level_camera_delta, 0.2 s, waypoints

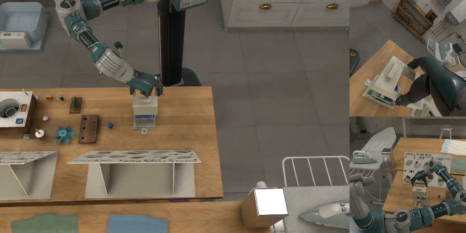R -91 991 666, 0 100 0, 100 0 3, 88, tips 15 -5 125, 24 98 125, 6 98 125, -10 42 56, -22 41 51. Base. Camera 1172, 2 87 49, 100 -2 0

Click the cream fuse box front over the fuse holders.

R486543501500500501485t500521502i500489501m500488500r499501499l500501499 B500500500
